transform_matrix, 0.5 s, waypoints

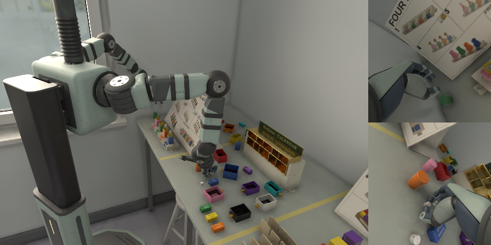R 348 -392 2, -1 -1 -100, 100 0 -1, 5, tips 14 27 90, 15 51 91, 6 37 62, -8 34 55. L 646 136 125, -1 0 -100, -86 50 0, 22, tips 12 -22 105, 20 -57 106, 5 -57 105, -8 -33 56. Base. Camera -420 -781 708, 74 50 -46, 57 -82 2
right matrix: 0.001 1.000 -0.008 0.348 1.000 -0.001 -0.009 -0.392 -0.009 -0.008 -1.000 0.002; gripper: 0.005; thumb: 0.014 0.027 0.090; index: 0.015 0.051 0.091; middle: 0.006 0.037 0.062; ring: -0.008 0.034 0.055
left matrix: -0.502 -0.865 -0.006 0.646 -0.865 0.502 -0.003 0.136 0.006 0.003 -1.000 0.125; gripper: 0.022; thumb: 0.012 -0.022 0.105; index: 0.020 -0.057 0.106; middle: 0.005 -0.057 0.105; ring: -0.008 -0.033 0.056
base: 0.000 0.000 0.000

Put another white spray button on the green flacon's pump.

right matrix: -0.009 1.000 -0.008 0.348 1.000 0.009 -0.009 -0.392 -0.009 -0.008 -1.000 0.017; gripper: 0.000; thumb: 0.015 0.029 0.089; index: 0.016 0.046 0.090; middle: 0.006 0.037 0.059; ring: -0.008 0.034 0.053
left matrix: -0.502 -0.865 -0.006 0.645 -0.865 0.502 -0.003 0.137 0.005 0.003 -1.000 0.125; middle: 0.005 -0.057 0.106; ring: -0.008 -0.033 0.055
base: 0.000 -0.001 0.000
